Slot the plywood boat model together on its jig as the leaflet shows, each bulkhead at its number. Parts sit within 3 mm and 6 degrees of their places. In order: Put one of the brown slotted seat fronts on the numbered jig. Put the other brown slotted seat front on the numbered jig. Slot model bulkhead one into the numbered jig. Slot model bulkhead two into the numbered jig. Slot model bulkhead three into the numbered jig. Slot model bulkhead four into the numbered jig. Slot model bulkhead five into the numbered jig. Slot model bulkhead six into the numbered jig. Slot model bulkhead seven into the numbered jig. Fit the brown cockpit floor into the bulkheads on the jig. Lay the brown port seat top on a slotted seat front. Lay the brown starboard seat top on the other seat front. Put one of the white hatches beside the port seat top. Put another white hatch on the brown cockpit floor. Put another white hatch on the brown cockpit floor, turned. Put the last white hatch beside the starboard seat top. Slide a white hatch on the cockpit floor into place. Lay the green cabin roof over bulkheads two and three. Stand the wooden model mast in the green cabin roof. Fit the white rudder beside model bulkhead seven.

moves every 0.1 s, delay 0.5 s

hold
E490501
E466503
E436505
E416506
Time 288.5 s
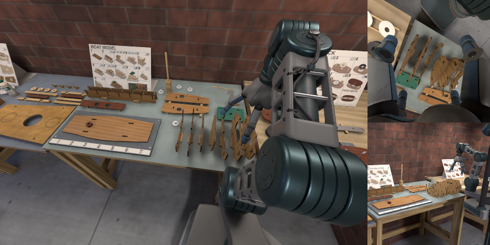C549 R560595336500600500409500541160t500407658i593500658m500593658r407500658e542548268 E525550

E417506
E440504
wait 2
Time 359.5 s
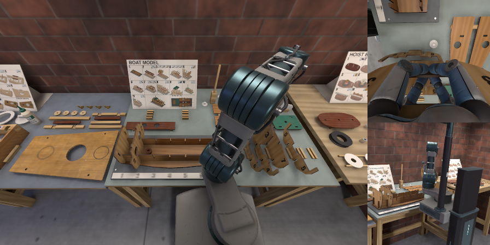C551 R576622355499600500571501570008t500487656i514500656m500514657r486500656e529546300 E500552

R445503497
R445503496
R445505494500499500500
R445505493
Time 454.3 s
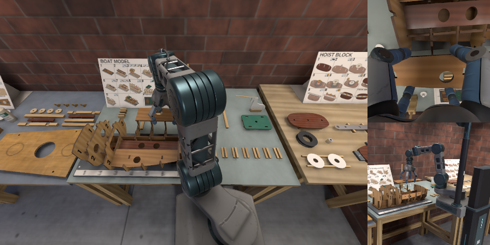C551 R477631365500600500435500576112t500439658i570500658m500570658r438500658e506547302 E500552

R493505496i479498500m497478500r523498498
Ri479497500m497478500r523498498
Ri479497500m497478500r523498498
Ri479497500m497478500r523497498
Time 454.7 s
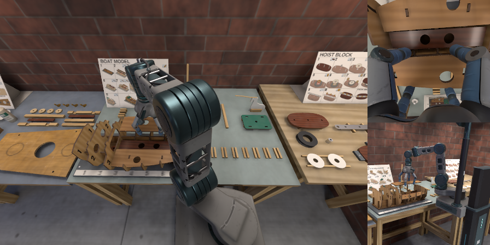C551 R463633352501600500435500576112t500439658i570500658m500570658r438500658e501547294 E500552

Ri479497500m497478500r523497498
Ri479497499m497478499r523497497
R499501502500500498500i479497499m497478499r523497497
R497504504500500494500i479497500m497478500r523497498
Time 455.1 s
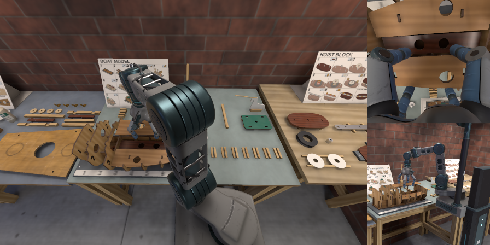C551 R461634351501600500435500576112t500439658i570500658m500570658r438500658e500547294 E500552

R495509508500500492500i479497500m497478500r523497498
R494513513500500493500i479497500m497478500r523497498
R495516514500500496500i479497500m497478500r523497498
R497518509i479497500m497478500r523497498
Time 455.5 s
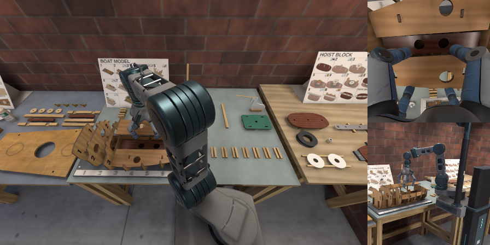C551 R461634351501600500435501576112t500439658i570500658m500570658r438500658e500547295 E500552

R499518504501500503500i479497500m497478500r523497498
R502517503501500507500i479497500m497478500r523497498
R503513503501500509500i479497500m497478500r523497498
R502509502500500507500i479497500m497478500r523497498
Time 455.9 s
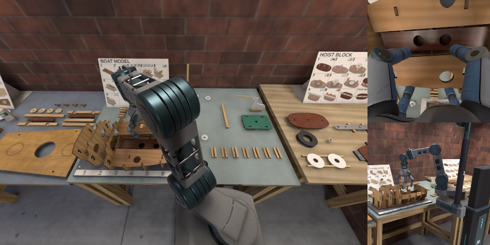C551 R459640356511599500435507576112t500439658i570500658m500570658r438500658e493550301 E500552

R500505500500500504500i480497500m496479500r523497498
R500504500i480497500m496479500r523497498
R501503500i480497500m496479500r523497498
Ri480497500m496479500r523497498
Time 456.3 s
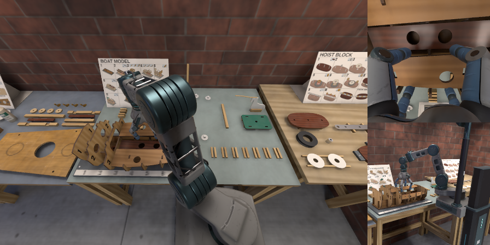C551 R459647357504600501435502576112t500439658i570500658m500570658r438500658e494550303 E500552

Ri480497500m496479500r523497498
Ri480497500m496479500r523497498
Ri480497500m496479500r523497498
Ri480497500m496479500r523497498
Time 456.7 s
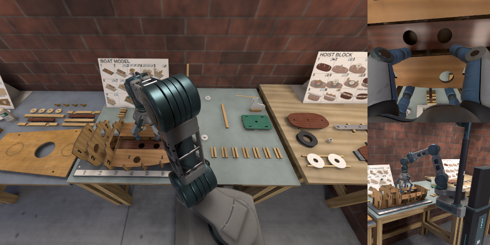C551 R459649357500600501435500576112t500439658i570500658m500570658r438500658e495550304 E500552

R499500500i480497500m496479500r523497497
R499501500i480497500m496479500r523497498
R499502500i480496500m496479500r523497498
R500503500i480496500m496479500r523497498
R500503500i480496500m496479500r523497497
R500503500i480496500m496479500r523497497
Ri480496500m496479500r523496498
Ri480496500m496479500r523496498
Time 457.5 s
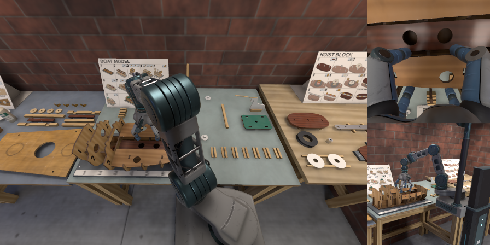C551 R459649357500600501435500576112t500439658i570500658m500570658r438500658e495550304 E500552

Ri481496500m496479500r523496498
Ri481496500m496480500r523496498
Ri481496500m496480500r523496498
R501501500i481496500m496480500r523496497
